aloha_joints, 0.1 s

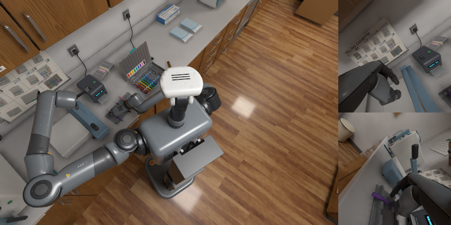R joints 56 26 -90 97 16 -19 19, 449 203 42, 37 30 -88, -11 95 27, 3, tips 16 33 123, 25 61 125, 6 43 75, -13 40 66. L joints 96 121 -88 125 -100 66 -126, 458 368 313, 0 0 -100, -90 -43 0, 5, tips 16 -31 123, 25 -61 125, 6 -44 75, -13 -40 67. Torso joints 757. Base. Camera -150 187 1121, 36 -26 -90, -52 -85 4
[1.676, 2.112, -1.541, 2.178, -1.738, 1.158, -2.207, 0.05, 0.016, -0.031, 0.123, 0.025, -0.061, 0.125, 0.006, -0.044, 0.075, -0.013, -0.040, 0.067, 0.970, 0.455, -1.576, 1.699, 0.283, -0.336, 0.327, 0.03, 0.016, 0.033, 0.123, 0.025, 0.061, 0.125, 0.006, 0.043, 0.075, -0.013, 0.040, 0.066, 0.757, 0.000, 0.000, 0.000]

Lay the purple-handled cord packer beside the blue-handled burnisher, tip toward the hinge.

[1.675, 2.112, -1.542, 2.177, -1.738, 1.158, -2.208, 0.05, 0.017, -0.031, 0.123, 0.025, -0.061, 0.125, 0.006, -0.044, 0.074, -0.013, -0.040, 0.067, 0.968, 0.437, -1.579, 1.660, 0.287, -0.317, 0.320, 0.03, 0.016, 0.033, 0.123, 0.024, 0.061, 0.125, 0.006, 0.043, 0.075, -0.013, 0.040, 0.066, 0.757, 0.000, 0.000, 0.000]
